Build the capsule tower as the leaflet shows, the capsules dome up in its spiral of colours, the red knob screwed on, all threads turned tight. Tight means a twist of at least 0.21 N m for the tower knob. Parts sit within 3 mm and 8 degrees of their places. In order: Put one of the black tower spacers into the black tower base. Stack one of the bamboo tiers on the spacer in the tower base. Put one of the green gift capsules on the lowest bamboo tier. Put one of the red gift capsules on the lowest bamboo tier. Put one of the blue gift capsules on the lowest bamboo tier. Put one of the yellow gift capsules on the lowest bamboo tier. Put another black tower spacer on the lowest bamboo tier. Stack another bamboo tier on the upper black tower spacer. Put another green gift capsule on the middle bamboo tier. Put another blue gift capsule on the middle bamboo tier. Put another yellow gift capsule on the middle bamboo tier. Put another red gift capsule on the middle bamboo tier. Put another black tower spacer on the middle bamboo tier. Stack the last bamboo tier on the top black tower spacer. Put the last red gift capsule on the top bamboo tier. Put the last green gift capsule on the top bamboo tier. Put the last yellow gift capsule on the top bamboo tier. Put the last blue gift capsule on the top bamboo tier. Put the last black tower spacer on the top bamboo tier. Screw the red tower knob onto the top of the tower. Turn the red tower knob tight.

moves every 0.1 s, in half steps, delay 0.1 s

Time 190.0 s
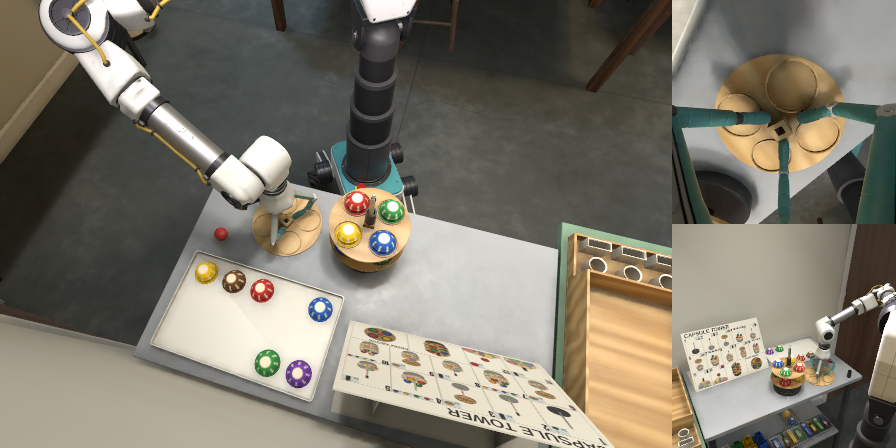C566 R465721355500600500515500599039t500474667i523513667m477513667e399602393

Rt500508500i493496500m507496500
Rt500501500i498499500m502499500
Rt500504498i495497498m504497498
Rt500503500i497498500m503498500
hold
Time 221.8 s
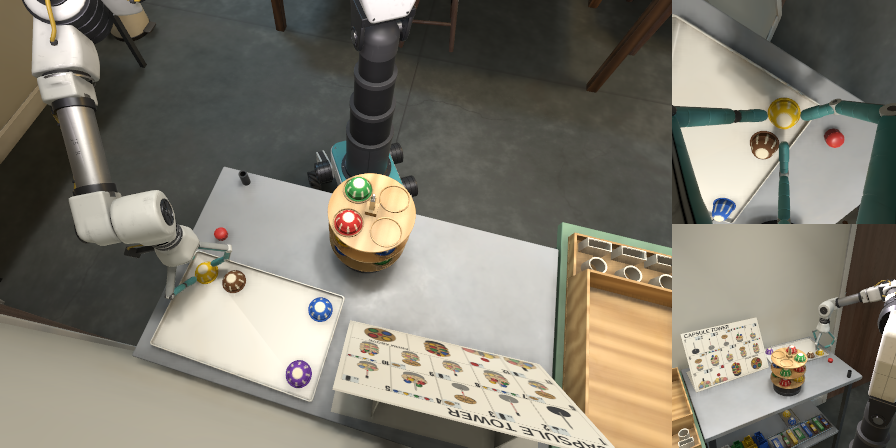C566 R418711322500600500530500595050t500469671i527515670m473516670e395596398

R501540502
R501530502500500500500
R503520503
R506510502
R511506499
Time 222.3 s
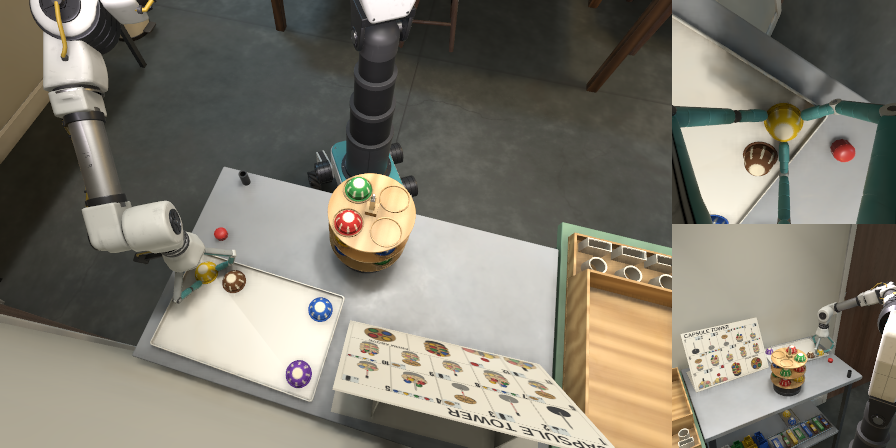C566 R419719322500600500530500595050t500469671i527515670m473516670e397599395

R513504499
R513506499
R508508502
R504510501i499500500
Rt500499500
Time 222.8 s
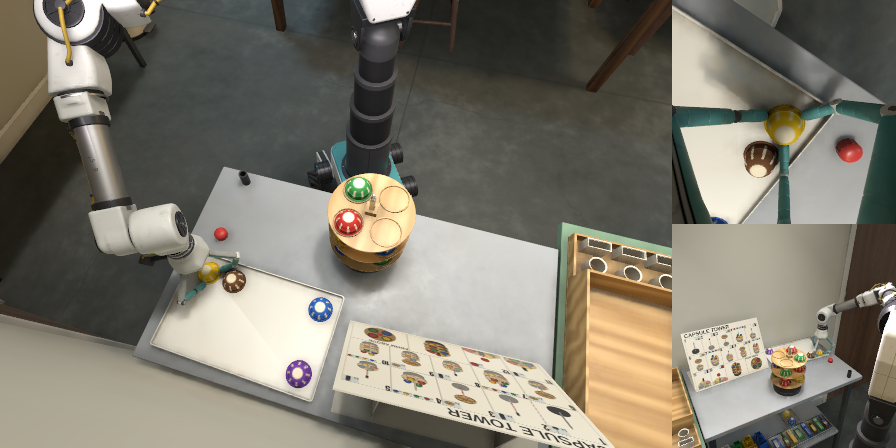C566 R420721321500600500530500595050t500469670i528516670m473516670e398600394

hold
Rt500501499i496498499m503498499
Rt500505498i493496498m507496498
Rt500508497i489494496m510494496
R501504504
R501500504
R501494504
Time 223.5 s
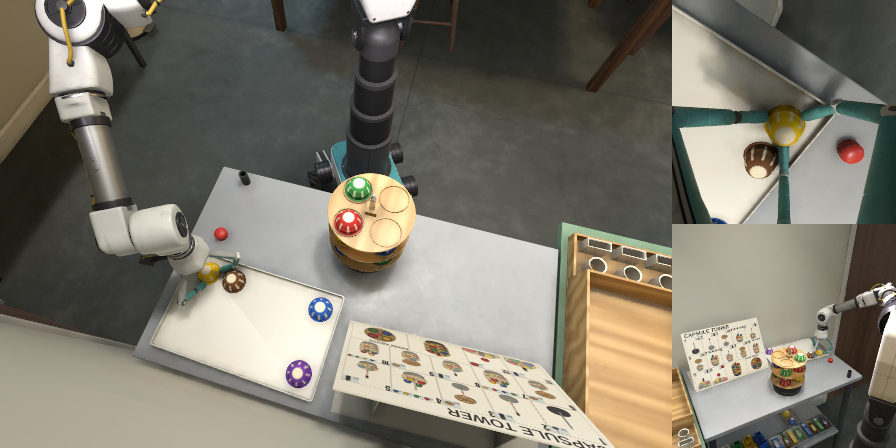C566 R420721321500600500530500595048t500471668i528516669m473515669e398601394

R501484504m510495497
R501472504
R501470502
R501478502
hold
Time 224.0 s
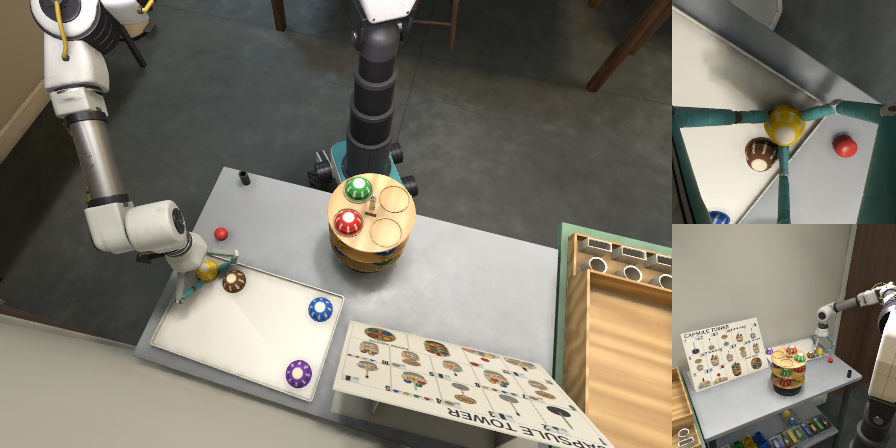C566 R420718321500600500530500595048t500471668i527516670m473515670e397599395

hold
R503496503
hold
R503486503
R501466502
R509446498500498500500
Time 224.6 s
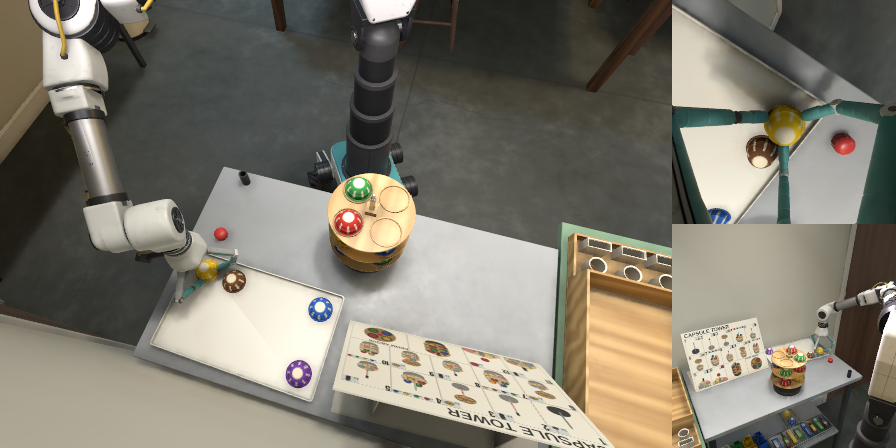C566 R420717322500600500530500595048t500471668i527516670m473515670e397599396

R522436496500494500500
R548432491500488500500t500506499m511495496
R573430484500482500500
R593428479502476501500
R605428476502472501500
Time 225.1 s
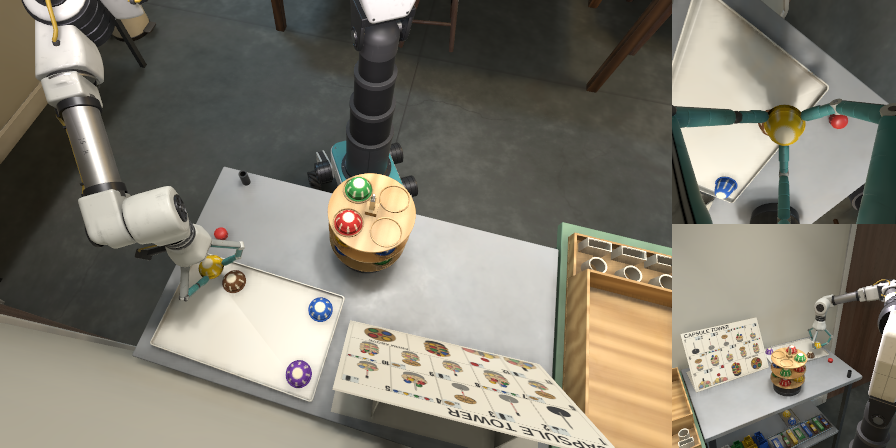C566 R429703319500600500522500597048t500471669i528516670m473515670e396596396

R609430475500472500500
R609430475500472500500e531498449
R610430478500470500500
R610430478502470501500
R614434481501468498500
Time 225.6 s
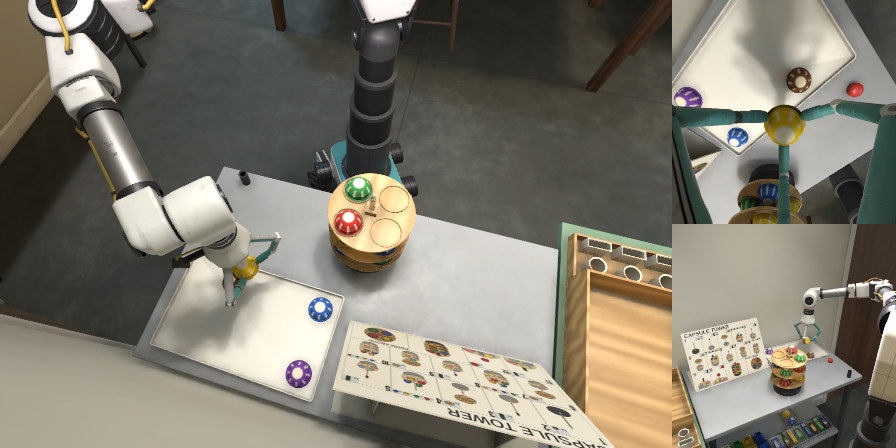C566 R455687313500600500498500600048t500471669i528516670m473515670e404596384

R613436483501468498500
R614438487500468500500
R617440490500466500500
R620444495500466500500
R621448499500464500500
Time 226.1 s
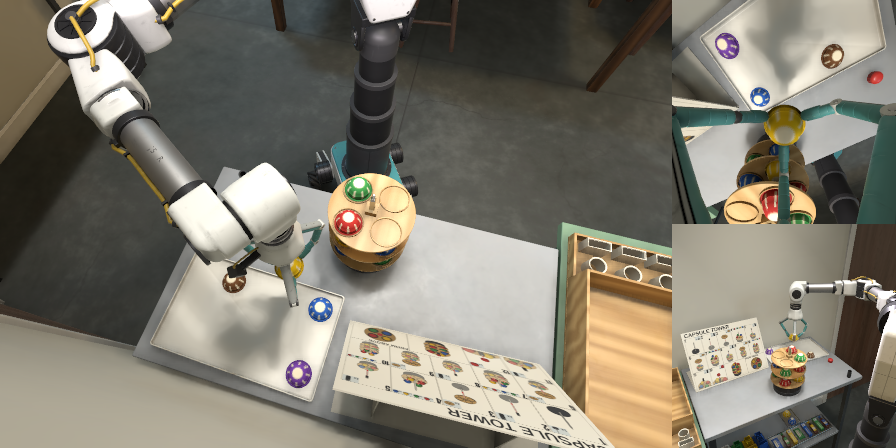C566 R477675310500600500476500597048t500471669i528516670m473515670e413596373

R623454508500462500500e564490444
R625458515500460500500
R622468525500458500500
R619476534500456500500m511496496
R611486542500456500500
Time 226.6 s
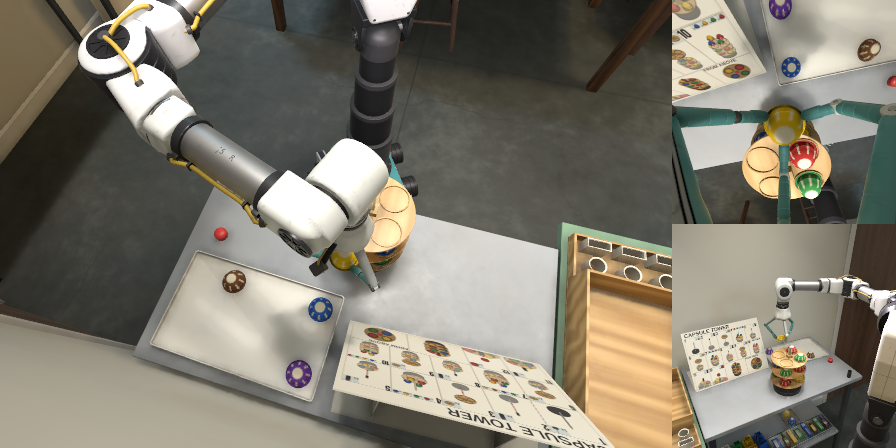C566 R507666313500600500445500584048t500471669i528516670m473515670e431594358

R601492548501458498500
R582498547501464498500
R563504543501470498500
R539510536500480500500
R518514530500488500500
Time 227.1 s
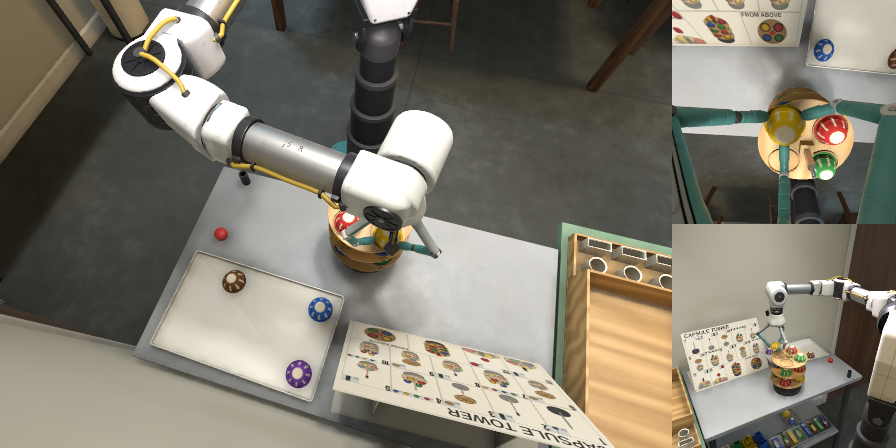C566 R524666322500600500425500567048t500471669i528516670m473516670e441595353

R506512523
R498508514
hold
hold
hold
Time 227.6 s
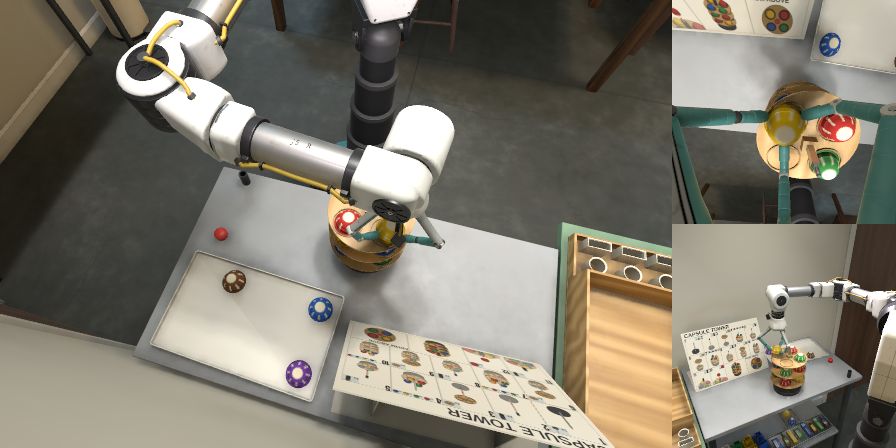C566 R524668324500600500424500565048t500471669i528516670m473516670e440596354

hold
R497512510
R493524517498500499500
R493528517
R497522512
R501512504
hold
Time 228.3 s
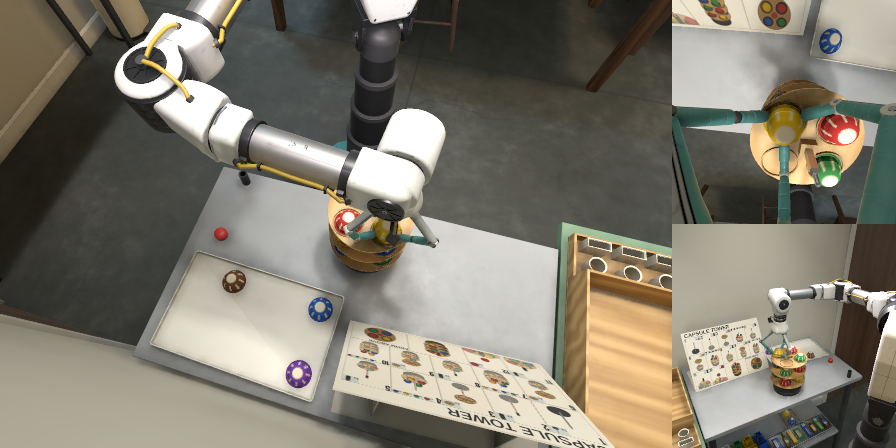C566 R523673326500600500424500565048t500471669i528516670m473516670e439599355

hold
hold
R501498502t500504499i491496497m508497497
Rt500501499i497499499m503499499
R501494502t500500502i500500502m500500502
R502478501t500499503i501500503m499500503
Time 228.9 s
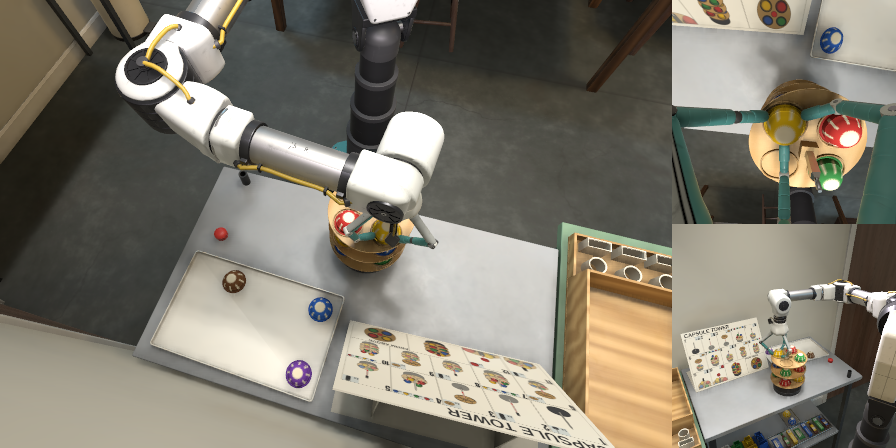C566 R523673326500600500424500565049t500471669i528516670m473516670e439599355

R502458501i501500503m499500503
R502448499i500500501
R502450494500498500500t500499500
R499460483499494502500t500498501
R494468469499490502500t500499500i498500500
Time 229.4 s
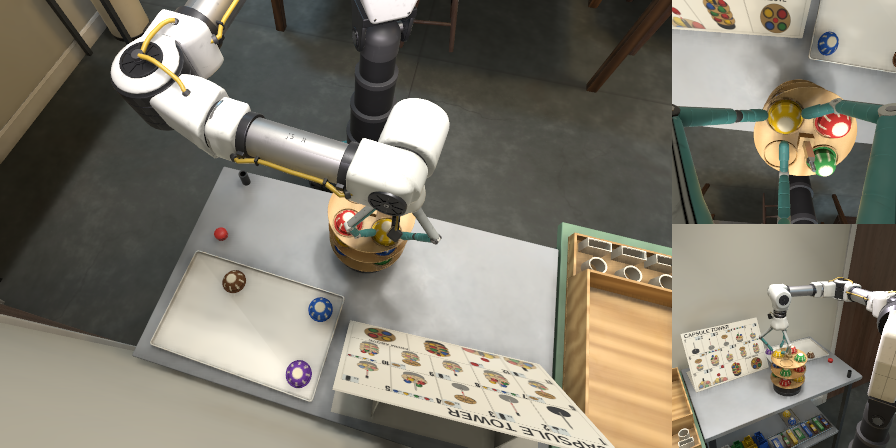C566 R523666326501600500424501565051t500470672i529516673m472516673e439596354

R483480449500480500500t500500498i498499497m501500497
R471494433500472500500
R456510427500462500500
R445524430500458500500
R438538441500456500500
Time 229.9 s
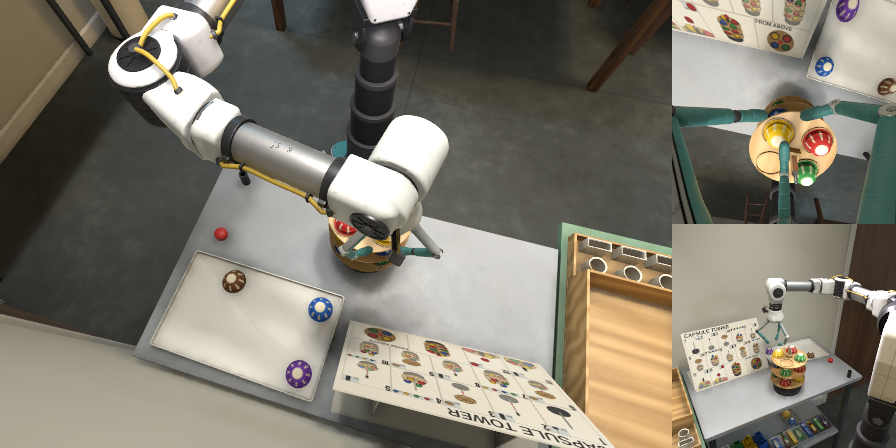C566 R518663314500600500414500552049t500469670i527515670m473516670e439594354

R435550450498454499500e475508514
R437562459498454499500e475514516
R437572465498454501500
R437586474498454499500
R437598480498454499500
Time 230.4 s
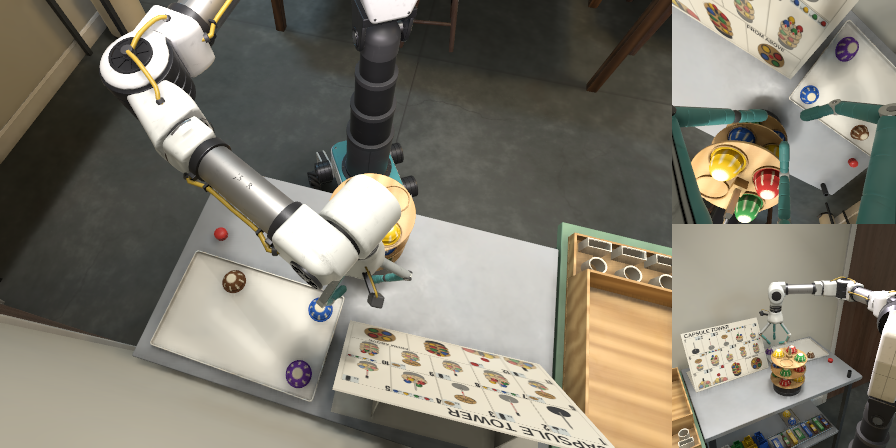C566 R504675302500600500402500520049t500469670i527515670m473516670e434597357

R438608484498456499500
R445612490498460501500
R452606494498464501500
R463594498498472499500
R475572499500480500500
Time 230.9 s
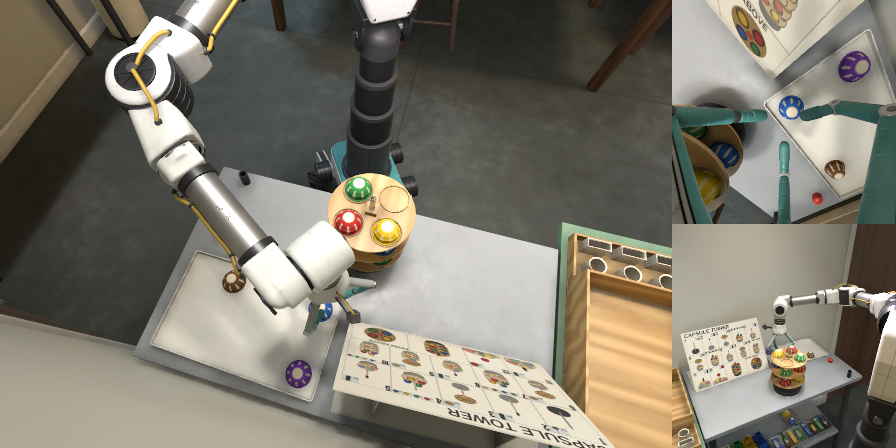C566 R491698298500600500401500487049t500469670i527515670m473516670e431605361

R487552502
R498528501
hold
R503502503498500499500
R501498502
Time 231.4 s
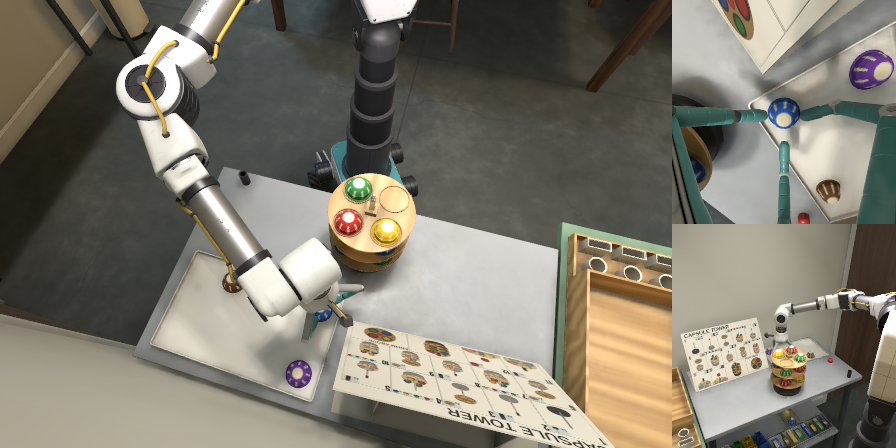C566 R488710298500600500402500478049t500469670i527515670m473516670e431610361

hold
hold
hold
R501514504
R498532506
R498544506
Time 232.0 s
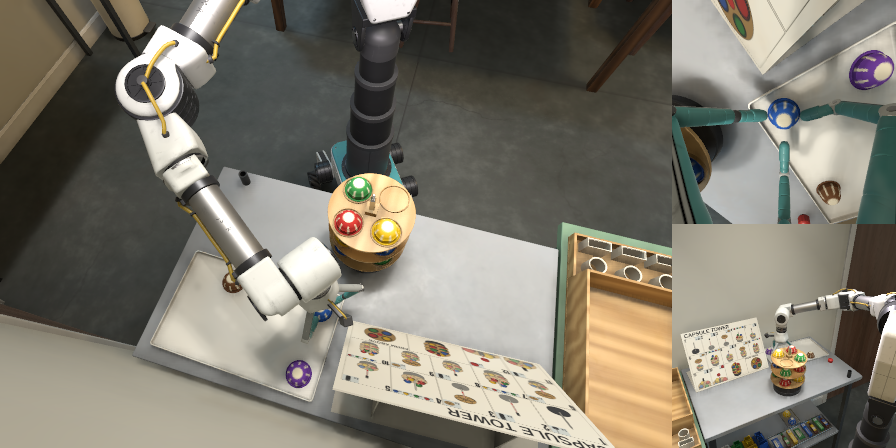C566 R488710298500600500402500478049t500469670i527515670m473516670e431610362

R499540504
R501530502
R499520502
R497512503
R493506504
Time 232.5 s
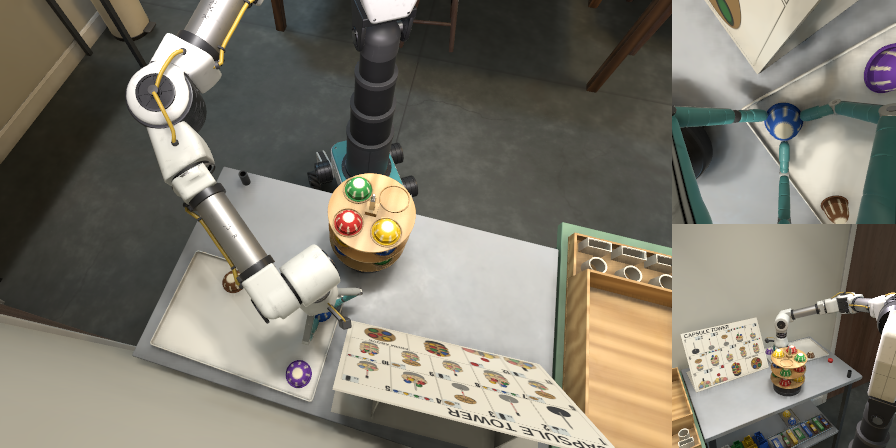C566 R487719298500600500402500479049t500469670i527515670m473516670e433614362

R490504505
R493506504
R497508503
R499510502
Rm500499500
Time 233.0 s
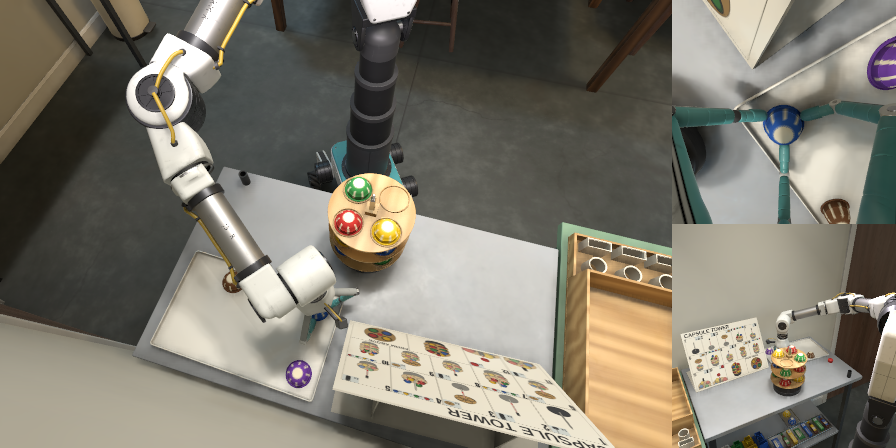C566 R486721299500600500402500478050t500469670i527516670m473516670e432615362

hold
Rt500501500i498499500m502498500
Rt500504498i495497498m505496498
Rt500508497i491495497m509494497
Rt500508497i490494496m511494496
hold
R499498504
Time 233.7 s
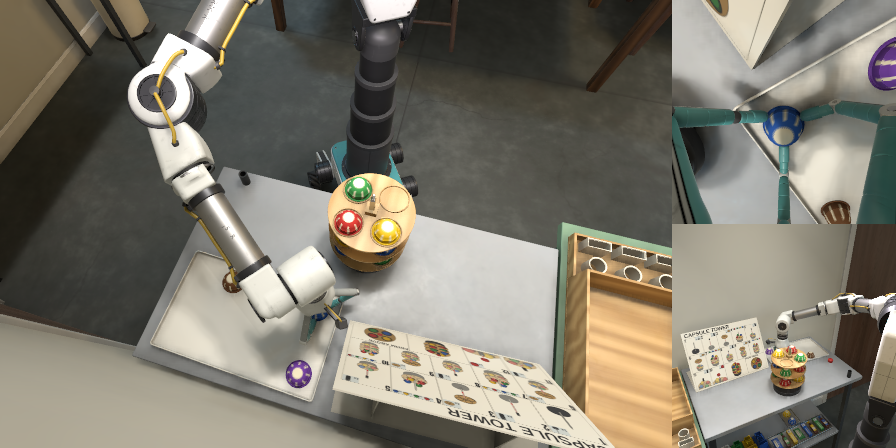C566 R486721298501600500402500478048t500470669i527515669m473516669e432615362

R499490504
R499480504
R501470502
R503472503
hold
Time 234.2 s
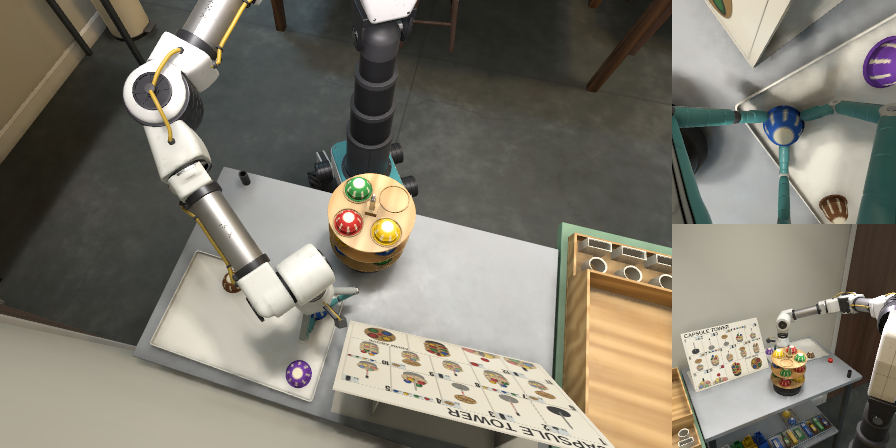C566 R486718299500600500402500478048t500470669i527515669m473516670e431614363

hold
hold
R501474502
R503446503
R515414504500504500500
R529396508499506502500
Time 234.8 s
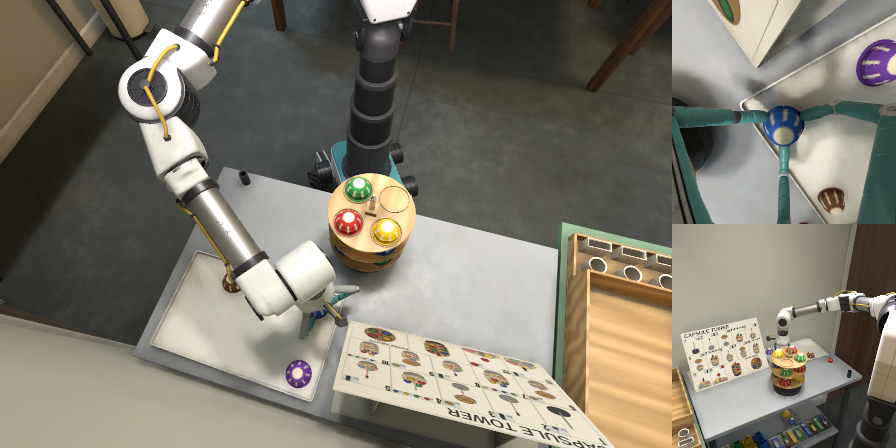C566 R486714299500600500402500478048t500470669i527515669m473516670e430611363

R544386515501510502500
R553384517502510501500e504454487
R558384523502512501500
R561386526502512501500
R563388533500514500500
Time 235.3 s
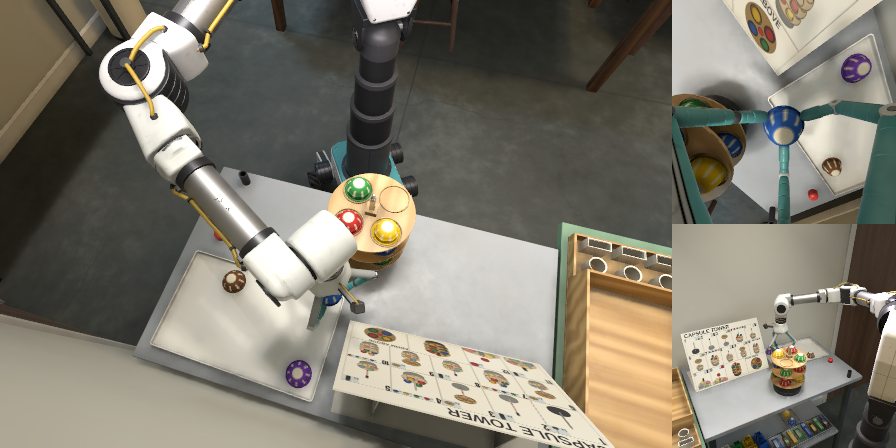C566 R496688302500600500401500486048t500470669i527515669m473516670e430600360

R566392538500514500500i489495496m511495496
R568396545500514500500
R571404552502512501500
R574412561502514501500
R575422572502514501500
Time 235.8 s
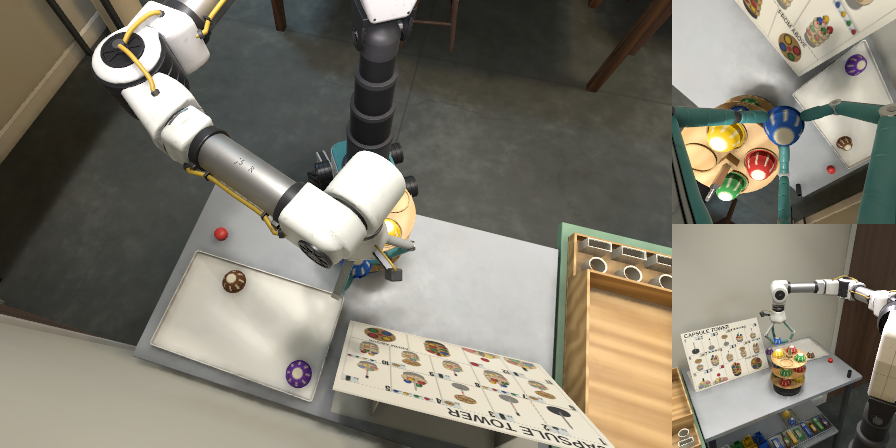C566 R509668309500600499400500495048t500471669i527516670m473516670e433594357

R576440584502514501500
R575460594502514501500
R570488603502514501500t500506498m512495495
R561512607502514501500
R546532601500512500500e516516494
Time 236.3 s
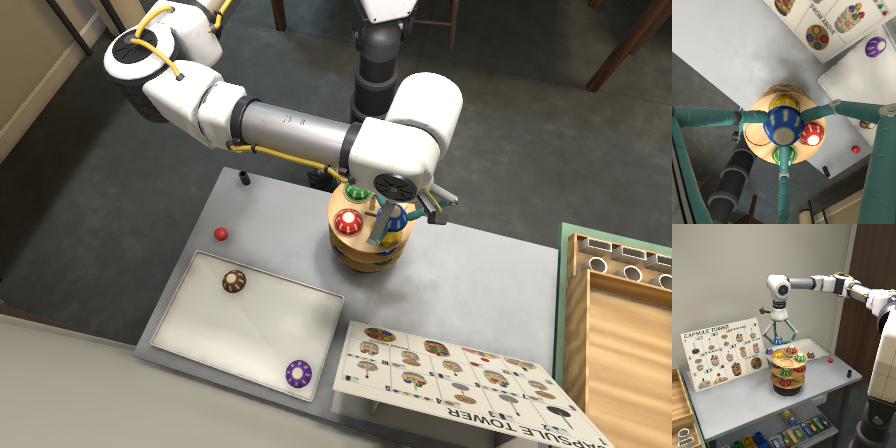C566 R525656327500600500400500506048t500471669i527516670m473516670e440591353

R533544589500508500500e511518497
R520544568500506500500
R509540548502504501500
R499530525
R493522510
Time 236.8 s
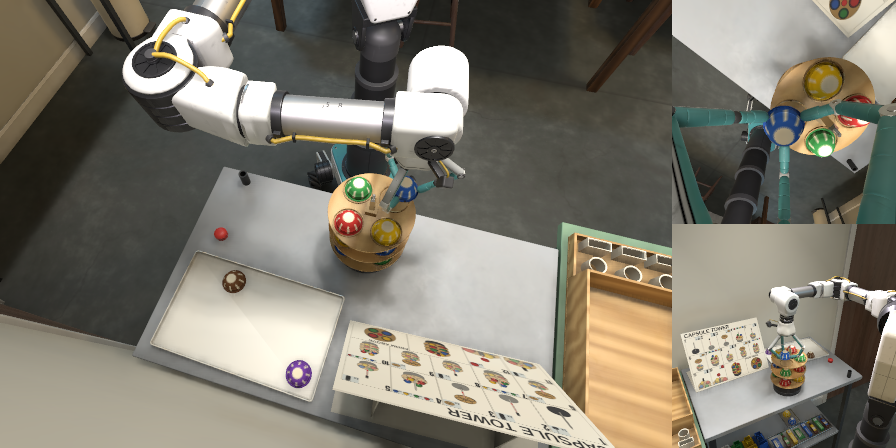C566 R531665345499600500401499513048t500471669i527516670m473516670e444595352

R491514502
hold
R498502499
hold
hold
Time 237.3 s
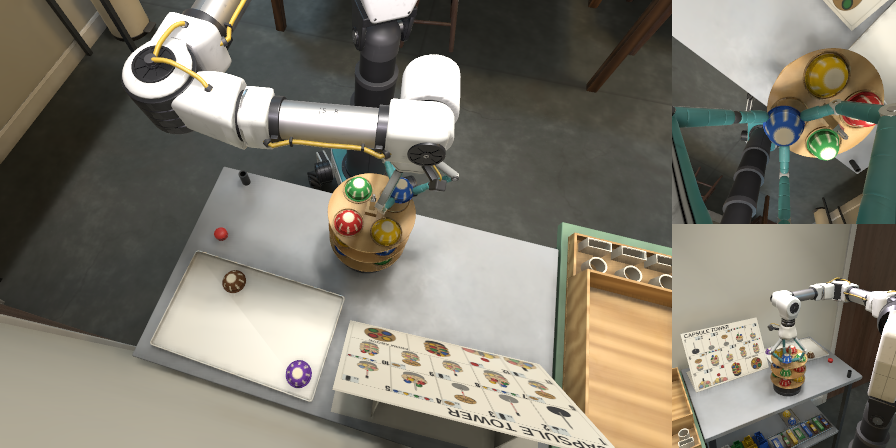C566 R530668346499600501401499513048t500471669i527516670m473516670e442596353

hold
R496510499498500499500
R488520497
R488526497499500498500
R494522500t500505499i489495495m513496495
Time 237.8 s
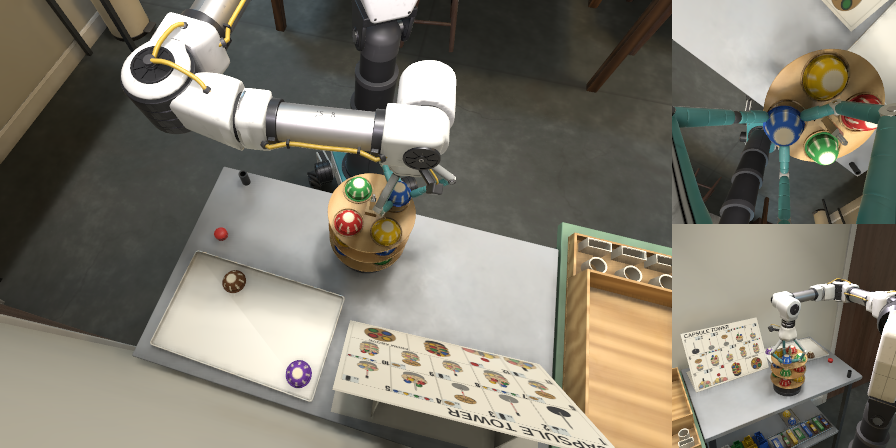C566 R529671345499600500401499513048t500471669i527516670m473516670e441597353

R499514502
hold
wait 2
Rt500504499i491496497m509496496
Rt500501500i497499499m503499499
R503494503t500500502i500500502m500500502
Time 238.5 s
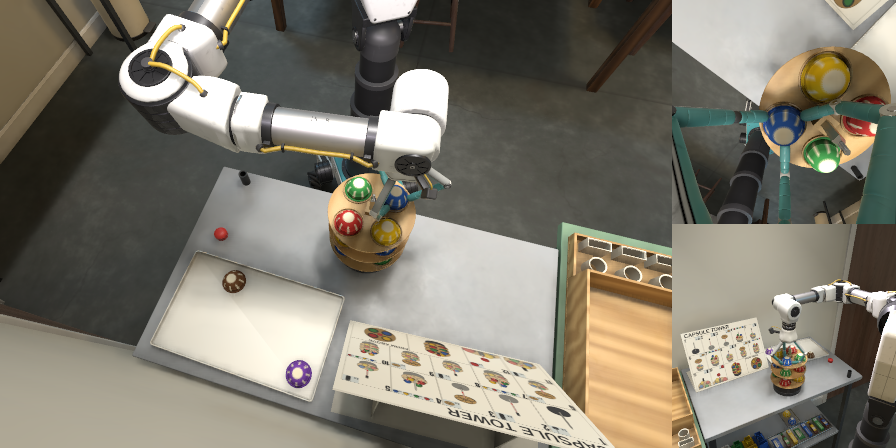C566 R528673345501600500401501513049t500470669i527516670m473517670e440599354

R503472503t500499503i501501503m499501503
R505444504i501500503
R509418505m499500501
R511404505t500499501m500499501
R509396505
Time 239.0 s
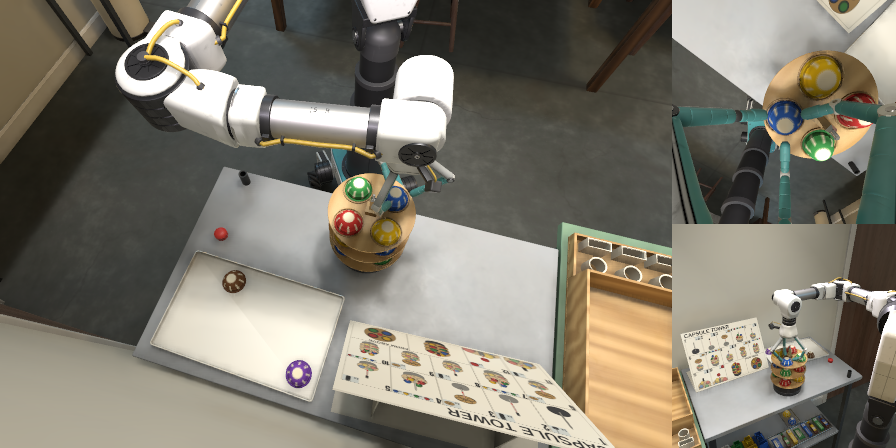C566 R529666345501600500401501513051t500469672i528516673m472518673e440596353

R503398505m500499500
R501416504t500499500
R501440504
R503468503
R501486502
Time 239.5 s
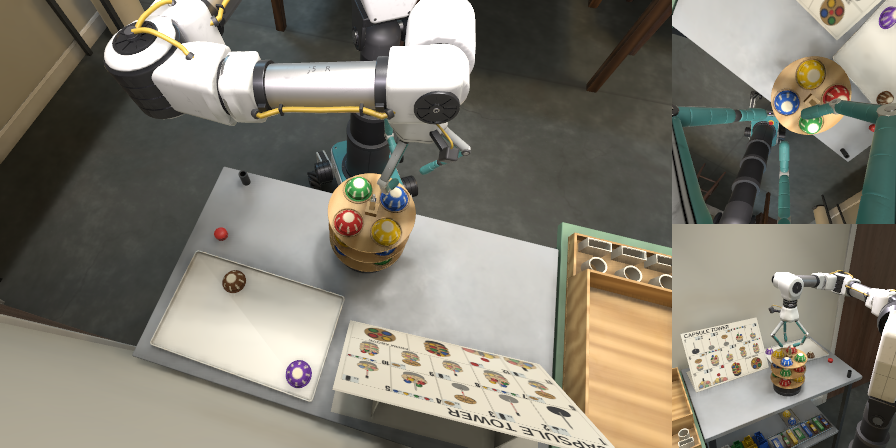C566 R529646345501600500401501513052t500468673i528516673m472517673e442587352

hold
hold
hold
R503496503
R503488503e495496503
R503472503e499492502
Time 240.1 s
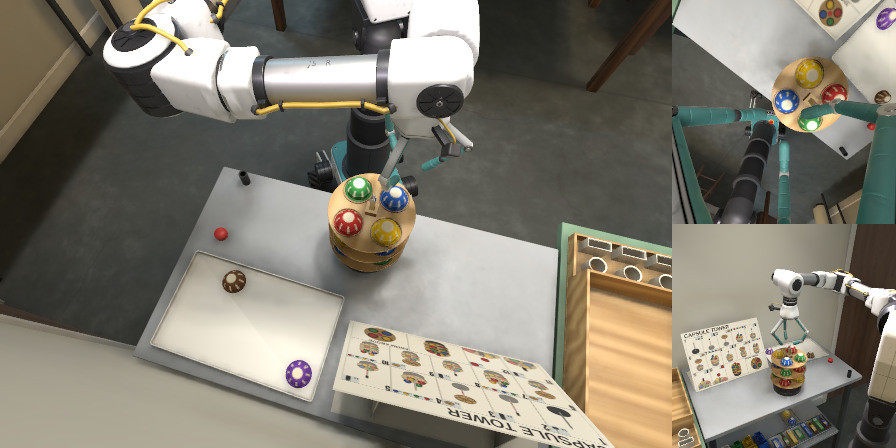C566 R529645345500600500401501513052t500467673i528516673m472517673e442587352

R501452502e501488502
R501442502e503482503
R501438502e501474502
R501448502e501472502
R501456502e501474504
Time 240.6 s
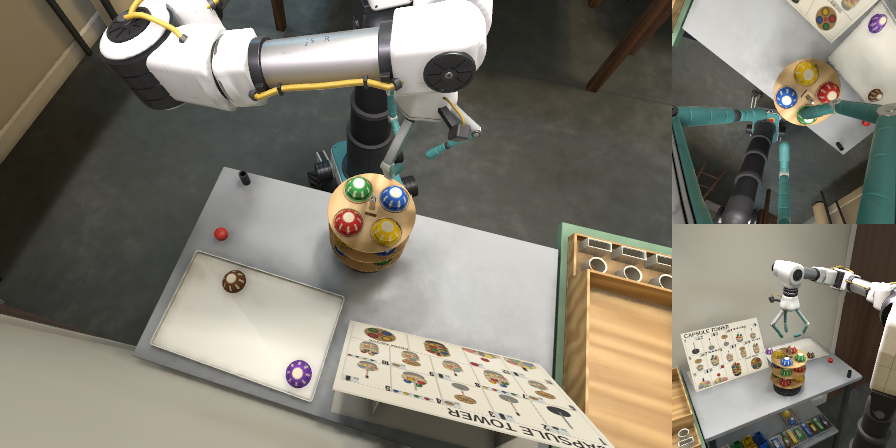C566 R529633345501600500401501513052t500467673i528516673m472517673e444582352

R501458502e499476504
R501466502e499478504
Re494492505
hold
hold
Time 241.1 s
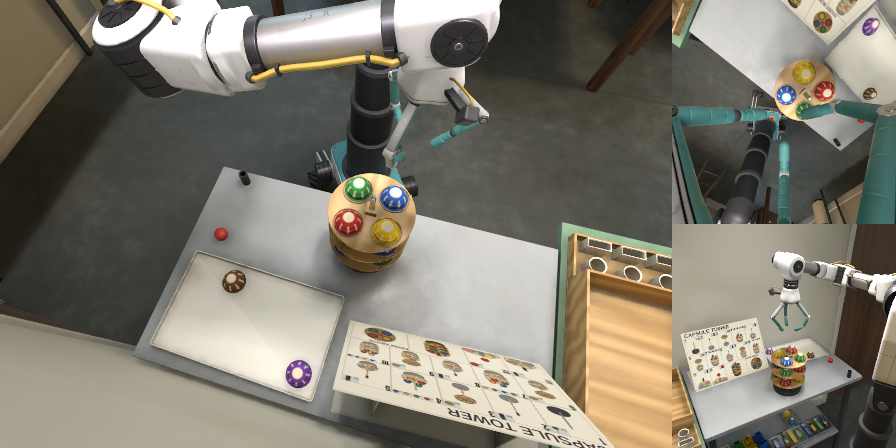C566 R529628345501600500401501513052t500467673i528516673m472517673e444578352

hold
hold
R484508512t500504495i497498495m503498495e469488512
R461526520t500505495i496498495m504497495e447486524
R433552522t500505496i496498496
R415570519500498500500t500503499i497499499m502498499
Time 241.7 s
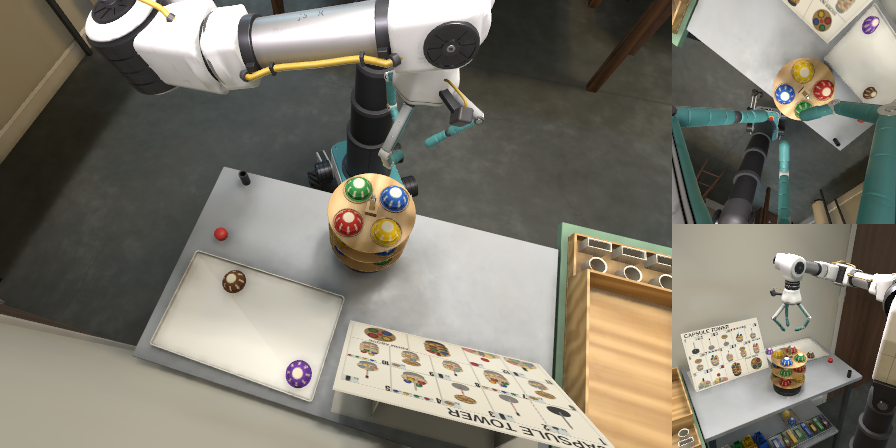C566 R527629346500600500401500513045t500471669i525514669m475515669e441577354

R406584515t500502499i498499499m502499499
R403588512500496500500t500504498i495497498m505497498
R404588514t500501500i499499500m501500500
R404588514500496500500
R406586517
